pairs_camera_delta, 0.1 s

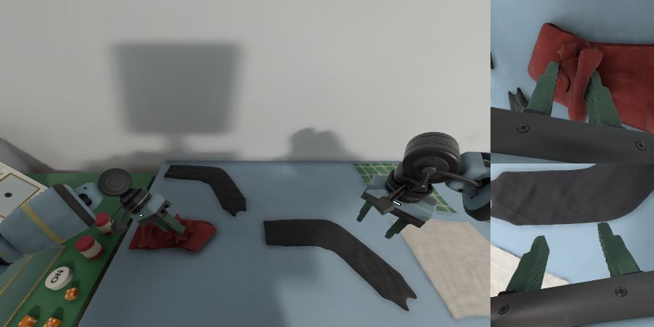R 318 149 454, 0 77 64, -72 -45 53, 54. L -201 195 542, 62 70 37, -75 37 56, 30. Base. Head 0 40. Camera 1337, 0 -77 -64

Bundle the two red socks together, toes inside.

R: position x=+0 y=+0 z=+0 | L: position x=-10 y=-4 z=+0 rotation rx=+0.0 ry=+0.0 rz=-0.1 | base forward=+0 left=+0 turn_left=+0.0
